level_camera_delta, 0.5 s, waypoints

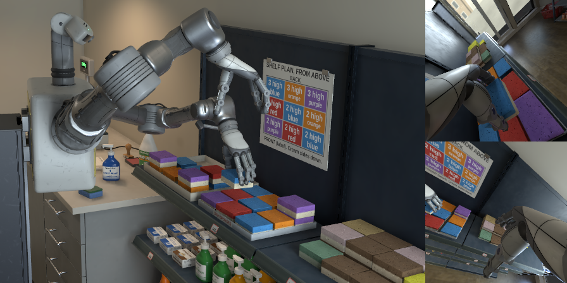R 76 317 1583, 0 100 0, 95 0 30, 104, tips 9 -10 133, 25 112 135, 7 113 135, -11 113 131. L 89 614 1952, 7 100 4, -47 0 88, 93, tips 10 3 134, 25 -107 136, 7 -105 135, -12 -108 131. Base. Camera 733, 1 25 97, 100 -3 0

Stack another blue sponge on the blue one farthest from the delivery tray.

R500500499500500500500 L536502353500499500499t499499500i500500500m500501500r500500500 B500500500
